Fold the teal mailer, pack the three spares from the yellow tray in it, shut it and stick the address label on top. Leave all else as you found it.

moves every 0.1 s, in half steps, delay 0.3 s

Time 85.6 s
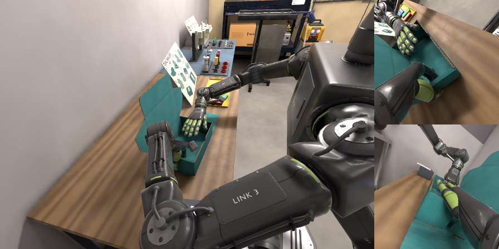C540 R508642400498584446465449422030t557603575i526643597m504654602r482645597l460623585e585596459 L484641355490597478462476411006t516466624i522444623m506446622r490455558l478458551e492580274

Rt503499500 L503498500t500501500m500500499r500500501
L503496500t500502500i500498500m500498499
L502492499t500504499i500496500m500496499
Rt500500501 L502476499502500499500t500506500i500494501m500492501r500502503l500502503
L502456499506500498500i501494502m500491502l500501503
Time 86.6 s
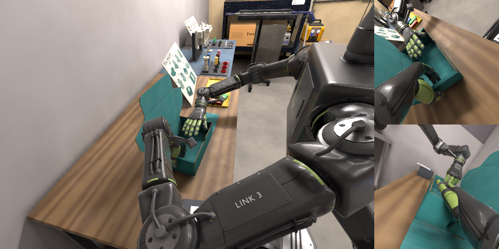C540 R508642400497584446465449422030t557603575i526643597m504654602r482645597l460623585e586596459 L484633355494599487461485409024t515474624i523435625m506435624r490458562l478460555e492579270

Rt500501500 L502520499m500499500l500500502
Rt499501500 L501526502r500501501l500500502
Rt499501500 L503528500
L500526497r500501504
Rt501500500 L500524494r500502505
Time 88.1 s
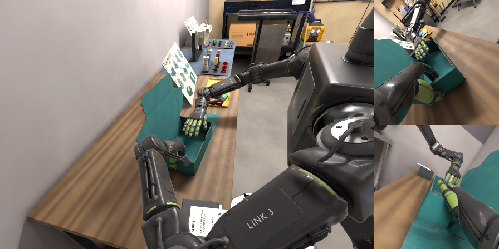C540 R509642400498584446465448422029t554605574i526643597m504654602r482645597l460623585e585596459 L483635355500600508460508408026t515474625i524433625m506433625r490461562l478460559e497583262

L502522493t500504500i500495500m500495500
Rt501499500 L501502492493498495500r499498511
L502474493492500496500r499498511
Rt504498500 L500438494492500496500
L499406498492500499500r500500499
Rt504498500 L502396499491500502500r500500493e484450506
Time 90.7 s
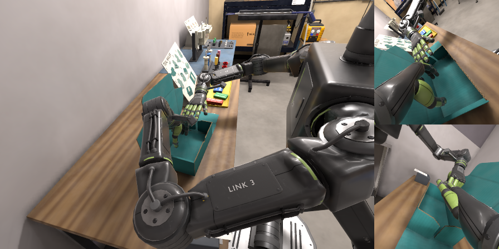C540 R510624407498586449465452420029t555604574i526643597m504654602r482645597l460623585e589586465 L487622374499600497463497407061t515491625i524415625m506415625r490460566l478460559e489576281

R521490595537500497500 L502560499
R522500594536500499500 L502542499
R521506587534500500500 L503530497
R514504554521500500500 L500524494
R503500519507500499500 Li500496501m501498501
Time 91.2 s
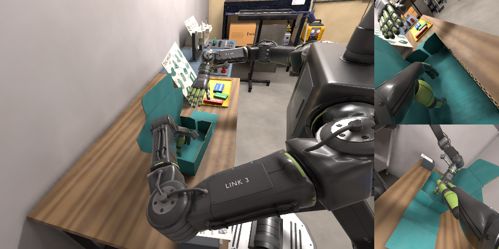C540 R515617434498598479464480409030t556604574i526643597m504654602r482645597l460623585e596573471 L488643379499600497464497407062t515492625i524415625m506415625r490460566l478460559e492586286

Lm501497501
Li499495502
Lt499500500i499494501m500496502
hold
R497498497 Li499493500m500497501
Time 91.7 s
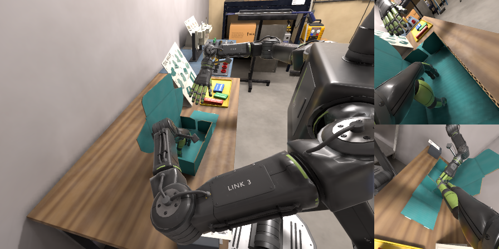C540 R518618447498600495463495407030t556604574i526643597m504654602r482645597l460623585e598570471 L488644380500600500464500407060t516492624i524418625m506417624r490460566l478460559e493588286

R496498498 Li499492500m500497501
hold
Li499491500m500497501
hold
Li499490500m500497501
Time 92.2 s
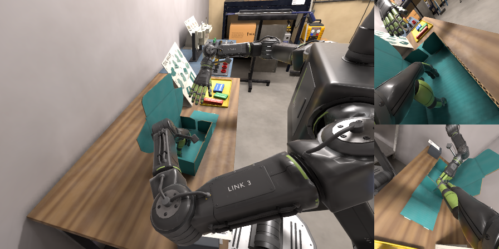C540 R518618446498600495463495407030t556604574i526643597m504654602r482645597l460623585e598570471 L488644379500600500464500407061t515492624i524417625m506415625r490460566l478460559e493588286

Rt503498501i500498502m500498502
Rt516483510i496491510m499481514r500491508l500498502 Li498490500m500497501
Rt521454529i492478520m499429522r502454523l502483513 Li498489500
Rt503426543i490468522m501398490r506410507l511440516
Rt461409541i492473516m503413461r507409468l518420486 Li498489500
Rt444424525i496482509m502457455r505440451l514437464 Li498488499
Rl511473459
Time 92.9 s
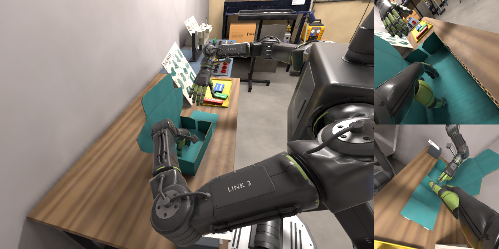C540 R518618446498600495463495407026t575579591i521629611m503610624r483618615l461614593e598570471 L488644379500600500464500407061t515492624i524417626m506414625r490460566l478460559e493588286

Rt478478498m501498493r501497487l506497480
Rt489491498m500500495r500499494l502500494
R496500495498502501500t493512500i500488502r500501495l501500498 Lt500494500i501503500m500500501
R490500488497504503500t495513501 Lt500487500i501509501m500504501r500500497l501500498
R487500485495506504500t498512500i500487500m500500499 Lt501479499i501513501m499508500
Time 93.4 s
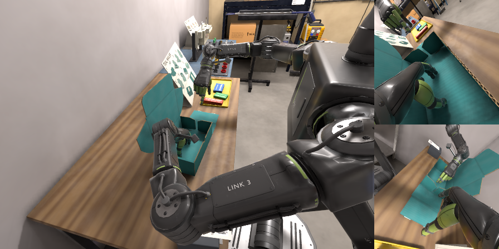C540 R518618447498600495463495407070t521490624i515606624m506543578r490540571l479539561e598570471 L488644380499600500464499407068t515494624i522406625m507415624r490460566l478460559e493588286

R486500483495508504500t500507496i500489492 Lt501478498i501514501r500500497l501499497
R487500482495508504500t500509490i500489487 Lt501483498r500500497
R486498480495506504500t501512483i501488483 Lt500494499i500513500m500499500r500500497l501500498
R486498480494506505500t500509486i501490489 Lt500506501i500510501m500496501r500500497l500500498
R486500480494508505500t501511491i502490495 Lt499519501i501506500m500492501r500501503l500500502
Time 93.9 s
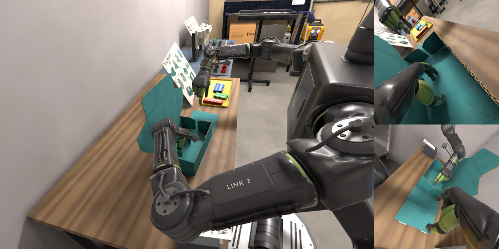C540 R515618444495600492459490409045t515505623i515586622m506544574r490540566l479539560e598571471 L488644380499600499464499407049t515480624i523408625m506422624r490460563l479460557e492588287

R487500482495508504500t501511496i501490499 Lt499522501i501507500m500491501r500501503
R486498483495506504500t501510499i501488500 Lt499523501m501491501l500500503
R484498482494506505500t501509499i501488500 Lt499520500i500509501m501491501r500500502l500500502
R486500480494508505500i501495500 Lt499515499i500510501m501491501
R486500480495508504500t501504500i501495500 L502522487493500501500t500505499i500511501r500499501l500501501
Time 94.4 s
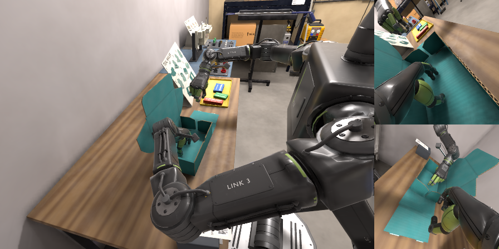C540 R511619439490599487454484413019t517522607i517570608m506544574r490540566l479539560e598572471 L488644380499600500464500407056t515486624i524410625m506419624r490461564l479460557e493588286

R487500482495506504500t500506500 Lt500494501i500513501m500492502r500499501
R486500483493506504500t499501500i500497499 Lt500490501i499514501
R486500483494508505500t500505497i501490495m500500498r500500498l500501498 Li499515501m500493502l501500501
R487500482495508504500t500502500i500499500m501500500r500499500l500500499 Lt501494500i499516500
R487500482495506504500t501502499i501498499m501500500r500499500 Lt501495500i499517500m500492502
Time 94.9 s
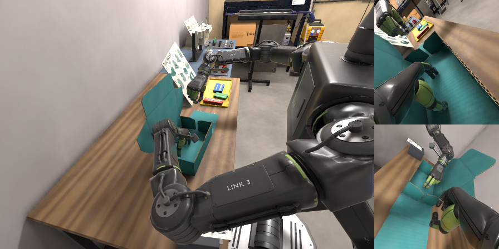C540 R506619434486597482449477417005t518532607i518560608m506544574r490540566l479539560e597574471 L488644380499600500465500406071t515499624i524409625m507415624r490460566l478461559e493588286

R486500480495506504500t501508497i501495498m500500498r500500498l501500499 Lt501495500i499517500
R486498480494508505500t500501501i499502501m499500501r500501500l501500501 Li499517499
R487500482494508505500
R487500482495506504500m500500502l500500501 Li499516499
R487502482495506504500r500500501
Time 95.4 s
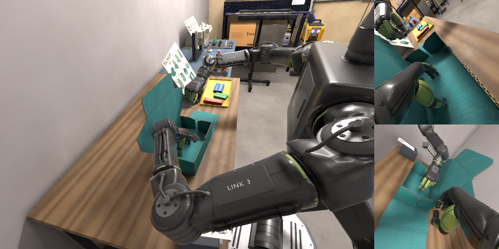C540 R502619429481596478444471422000t518538604i520553605m507543572r490540565l479539558e596576470 L488644380499600501465500406063t515491624i524412626m506415625r490460566l479461560e493588286

R486504483495508504500i500501500 Li500506500
R487508485494508505500 Li500505500
R491514487494506505500 Lt500500501i500503500
R496518493495506504500 Lt500501500i500502500
R499520496494508502500 Lt500502500i500500501
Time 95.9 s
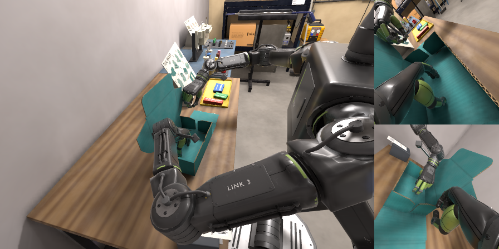C540 R499620425475594475440465428000t518535607i518558608m506543574r490540566l479539559e596578469 L488644380499600500465500406057t515490624i523422625m506414625r490460566l479461560e493588286

R502522499494508502500 Li500499501m501493502
R502522499495506504500 Li501498501
R502522499495506504500 Li501497501
R502522499494506505500 Li500496501
R502522499494508505500 Li500495500m500495501
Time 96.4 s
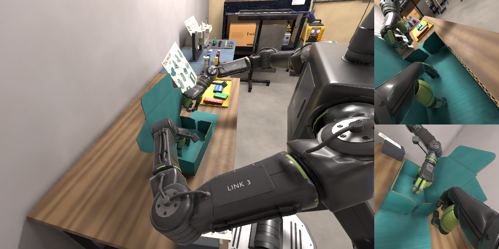C540 R498625423470591471437459434001t518535607i518559608m506543574r490540566l479539559e598582469 L488644380499600500465500406059t515491624i523421625m506413625r490460566l479461560e493588286

R503522500495508504500 L504524492i500494500
R503520500495506504500 Li500493500m500496501
R502522499494506505500 Li500493500m500497502
R500518484494510502500 Li500492500m500498502
R497508463498514501500 Li500491500
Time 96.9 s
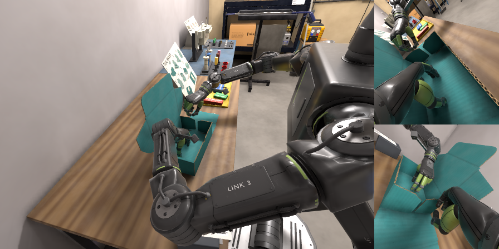C540 R498631423465588469435453440001t518535607i518559608m506543574r490540566l479539559e601586467 L488644380499600500465500406061t515492624i524419625m507412625r490460566l479461560e493588286

R495500457501514502500 Li500491500m500499502
R494498468502514499500 Li500492500
R493498480500512500500
R491498477498510501500e472460511 Lm500499502
R489498472500510500500 Li501499500
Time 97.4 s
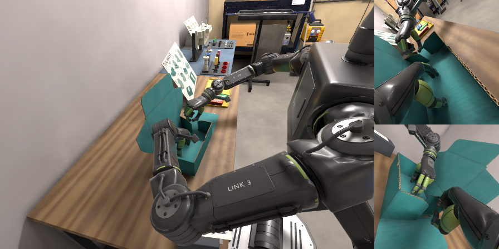C540 R497635417460587471430450449001t518535607i518559608m506543574r490540566l479539559e601587467 L488644380499600501464500407064t515492624i523413625m506413625r490460566l479461560e493588286

R494496484500512500500 Lm500499502
R491496484498512501500e438416501 Li501500500
R484500485500518500500e423416489 Li500501500
R478500487503522500500e426436481 Li500502500m500500502
R471504488504526499500e435464476
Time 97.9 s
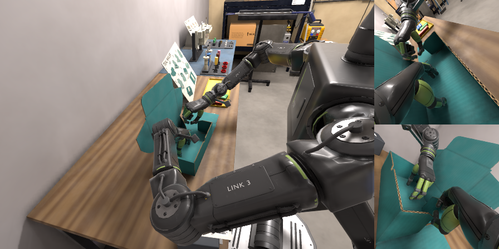C540 R495634411456586475425449458001t518535607i518558608m506543574r490540566l479539559e592573470 L488644380499600501464500407065t515492624i524411626m507413625r490460566l479461560e493588286

R463502484502530499500e441488474 Li500503500
R471502488502522499500 Lm499500502
R488502495502510499500 Li501504500
R505496503502494499500
R523490509499480498500e553512526 Li501504500
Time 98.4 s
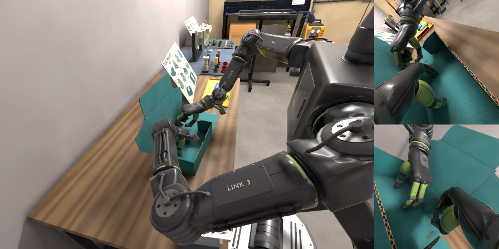C540 R488634407452586485417450476001t518535607i519558608m506543574r490540566l479539559e574560465 L488644380499600501464500407064t515492624i523412625m506414625r490460566l479461560e493588286

R533480514499474498500e578524533 Li500504500m501499502
R534474521500472500500t500497499i500503500e579526528 Lt499500500
R523462517500480500500t499486500i498515500e555500519
R509448508t498483501i497519500e523466509
R500438497i498515500e505446503 Li499503500e501502504
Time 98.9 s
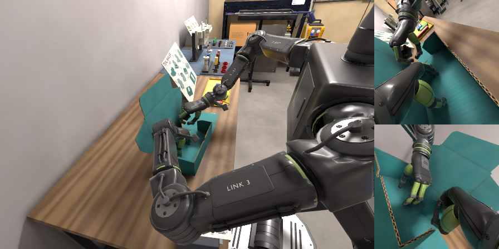C540 R492631409454587480421450466001t518535607i518558608m506543574r490540566l479539559e581562468 L488644380499600501464500407063t516492624i525414625m506414625r490460566l479461560e493588286

R497438497t498493500e503444500
R499456498i500501500e502458499
R502480499
Rt501499500
Lm501498502
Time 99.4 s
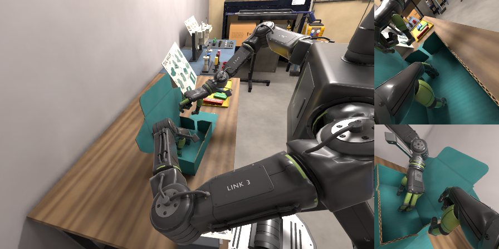C540 R494617411455587478423450461027t515518607i516577608m506543574r490540566l479539559e588554470 L488644380499600501464500407062t515492624i524415625m506415625r490460566l479461560e493588286

Lt501500500i499502500
R511502517505490496500
R529506544511478491500
R539508561512472487500 Li499502501m501499502
R543510563514470486500
R543510563514468486500
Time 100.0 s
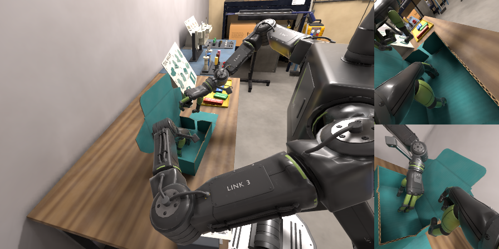C540 R495617412457587477423452458028t516517607i516577608m506543574r490540566l479539559e590552471 L488644380499600501464500407062t515492624i524415625m506414625r490460566l479461560e493588286

R542510562514468486500
R541514560514470486500 Lt499500500
R538520557515470484500 Li500501500
R533534551515470484500 Lm502498501
R526546546514470486500
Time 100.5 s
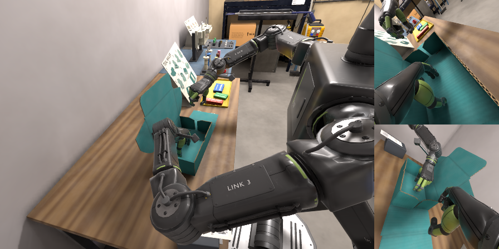C540 R507620430474595480434468432028t516517607i516577608m506543574r490540566l479539559e602558473 L488644380499600501465500406061t516492624i523416626m506414626r490460566l479461560e493588286

R519558534514470486500 Li499500500
R512566527517470486500 Li499500500
R507570518512476490500
R505566512508486494500
R505554506 Lm501499501
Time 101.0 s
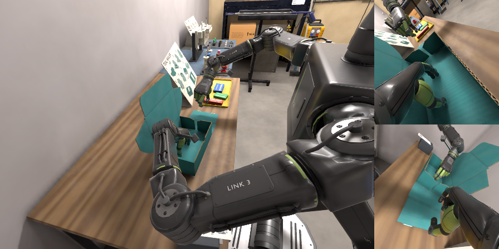C540 R516631444491599488454486412028t516517607i516577608m506543574r490540566l479539559e597560472 L488644380499600501465500406062t515492624i524415625m507414625r490460566l479461560e493588286

R504540502
R500520500 Li499500500
R499506498 Lt501500500
Lm501500502
hold
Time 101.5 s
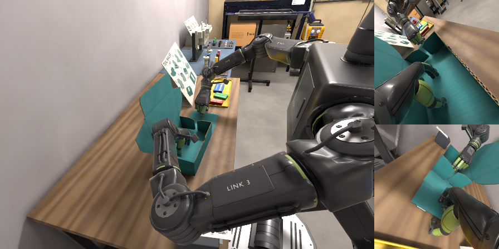C540 R518648448498600494464494407028t516517607i516577608m506543574r490540566l479539559e589566470 L488644380499600501465500406062t515492624i524415625m506414625r490460566l479461560e492588286

Rt499500500
R499506498 L504524489
R495506497i499501501 L504528489
R491506489
R489506478
R492500478 L502528490i500499501
R497492487497498500500i499503501 L504528492t499500500m502500502
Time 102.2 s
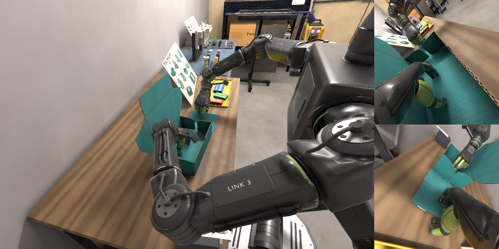C540 R517648448498600494464494407027t516517607i516576607m506543574r490540566l479539559e589567470 L488644380499600501465500406062t515492624i523415625m506414625r490460566l479461560e493588286

R497482490488498505500t500501499
R497470490478500508500t500502498i500501500
R495462488469500510500t500503498i500499500 Li500496500m501497501
R496456485465500511500
R493446480465500514500t499505497 Lt501500500i499495500
